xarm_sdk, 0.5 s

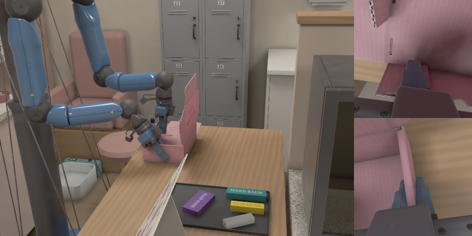R 491 -101 32, 59 -1 -80, -2 -100 0, 13. L 431 95 44, -8 0 -100, -2 -100 0, 0. Base. Camera 857 -1396 730, -22 90 -38, 97 22 -3
right.set_servo_cartesian([491.4, -101.1, 31.5, -179.9, -36.5, -1.0])
right.set_gripper_position(119)
left.set_servo_cartesian([431.4, 94.8, 44.2, -180.0, 4.7, -1.4])
left.set_gripper_position(0)
base.move(0.0, 0.0, 0.0)

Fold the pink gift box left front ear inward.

right.set_servo_cartesian([490.7, -102.6, 20.2, -179.9, -36.8, -1.1])
right.set_gripper_position(1)
left.set_servo_cartesian([458.3, 138.0, 92.7, -188.4, 0.4, -1.3])
left.set_gripper_position(13)
